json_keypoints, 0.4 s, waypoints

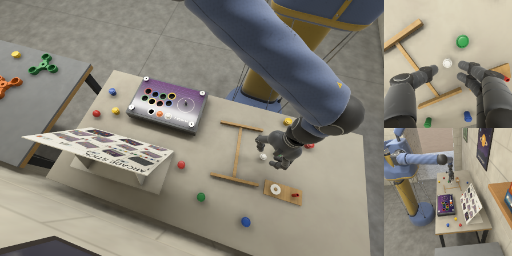R 687 20 77, -1 -1 -100, 38 92 -1, 44, tips 0 -34 176, 15 32 178, -15 33 179. Base. Camera 971 -183 765, -36 -17 -92, -40 92 -1
{"arm": {"points": [687.9, 21.8, 197.4, 675.1, -9.1, 77.8, 699.4, 50.0, 77.0], "thumb": [0.0, -33.9, 176.4], "index": [15.2, 32.4, 178.0], "middle": [-15.2, 32.7, 178.6]}, "base": [0.0, 0.0, 0.000]}

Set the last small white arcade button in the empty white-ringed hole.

{"arm": {"points": [684.2, 18.2, 193.4, 671.3, -6.7, 73.7, 695.2, 40.9, 73.1], "thumb": [0.0, -26.5, 175.4], "index": [15.2, 26.3, 177.5], "middle": [-15.2, 25.1, 177.6]}, "base": [0.0, -0.1, -0.001]}
